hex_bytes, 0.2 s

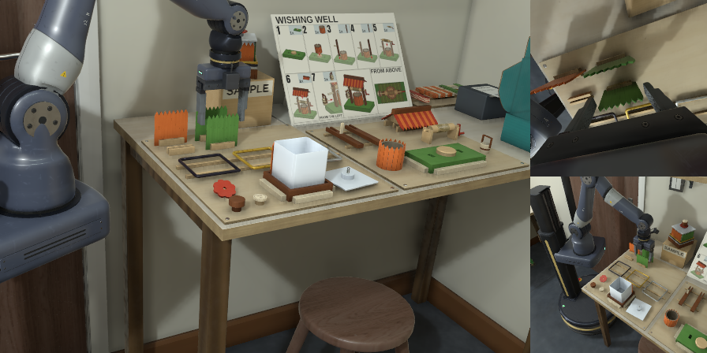R -68 435 1349, -1 100 2, 87 0 49, 88. Base. Camera 507, 3 39 92, 100 -7 0

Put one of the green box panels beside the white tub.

7FE802830800800800337800800800
